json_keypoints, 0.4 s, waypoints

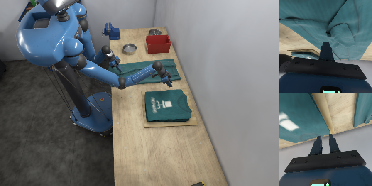R 740 -284 1013, 55 -14 -83, 24 97 0, 26. L 358 -28 955, 46 -33 -82, 57 82 0, 0. Base. Camera 343 -1029 1991, 11 57 -81, 99 -16 3
{"right": {"points": [674.1, -267.2, 1111.6, 734.1, -306.4, 1012.7, 745.3, -262.0, 1012.4]}, "left": {"points": [302.2, 11.4, 1053.9, 363.4, -19.7, 955.0, 351.9, -36.1, 955.1]}, "base": [0.0, 0.0, 0.000]}

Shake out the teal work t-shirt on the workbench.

{"right": {"points": [705.9, -203.9, 1098.8, 772.1, -235.2, 1001.1, 778.1, -190.6, 1001.2]}, "left": {"points": [309.4, 22.9, 1042.2, 370.9, -3.9, 942.2, 360.1, -20.8, 942.1]}}
